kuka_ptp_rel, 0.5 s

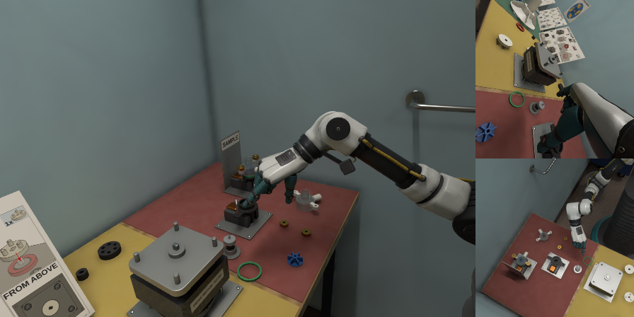R joints 14 26 112 52 -76 -45, 516 -252 154, 34 0 -94, 56 81 20, 72, tips 15 -12 123, 16 105 124, 6 44 74, -10 40 66, -22 39 60. Torso joints 373. Base. Camera 232 261 526, 53 -75 -40, -83 -55 -7

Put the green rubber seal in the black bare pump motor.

PTP_REL {A1 0.43, A2 -7.32, A3 -0.99, A4 -4.42, A5 -2.05, A6 -7.88}
GRIP(71.7)
